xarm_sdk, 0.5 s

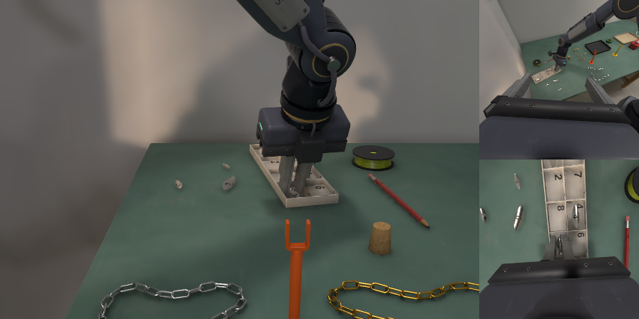R 604 -236 839, 15 33 -93, 90 -43 -1, 11. L 399 32 1198, 47 -74 -48, -87 -49 -11, 110. Camera 121 -756 1143, 56 75 -36, 80 -60 0
right.set_servo_cartesian([604.4, -235.6, 839.1, -179.7, -21.0, 64.5])
right.set_gripper_position(81)
left.set_servo_cartesian([398.5, 32.3, 1197.9, -167.3, -60.4, -71.8])
left.set_gripper_position(850)

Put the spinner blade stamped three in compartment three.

right.set_servo_cartesian([604.3, -235.4, 841.4, -180.2, -21.0, 64.6])
right.set_gripper_position(104)
left.set_servo_cartesian([398.4, 32.2, 1197.9, -167.2, -60.4, -71.8])
